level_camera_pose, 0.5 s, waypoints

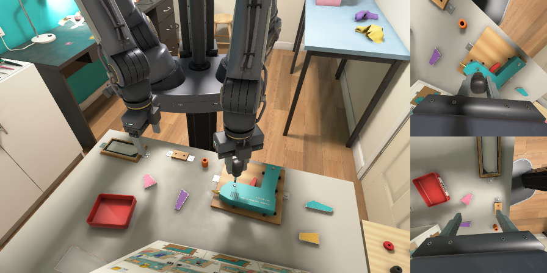R -170 467 470, 0 100 0, 30 0 95, 80. L 71 493 387, 3 100 -2, 97 -2 26, 31. Base. Camera 616, -2 70 72, 100 2 0
R457617368500600500530500595080 L518623347503600498597498526031 B500500500

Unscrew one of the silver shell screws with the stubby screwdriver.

L518622347500600497558498419000
